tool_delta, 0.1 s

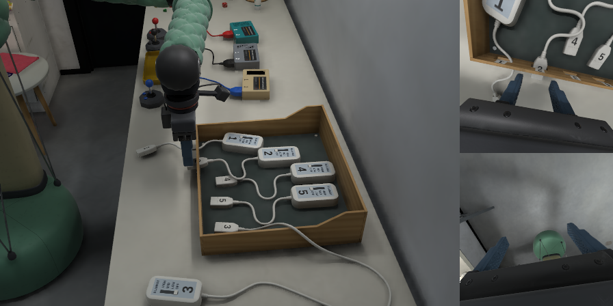R -822 413 478, 0 100 0, -100 0 -8, 110. L -114 662 817, 0 100 -1, 8 -1 -100, 50. Camera 716, -2 63 77, 100 3 0

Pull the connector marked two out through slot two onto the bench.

R500500500500500500500 L501500507
